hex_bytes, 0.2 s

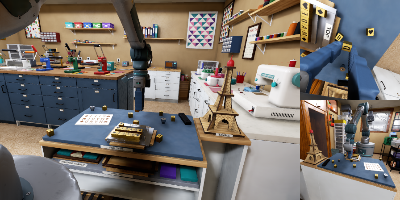R -39 250 686, 0 100 -4, 9 4 100, 21. Base. Camera 340, 1 30 96, 100 -3 0

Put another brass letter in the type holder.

8C75C48468497FA870C87800800800
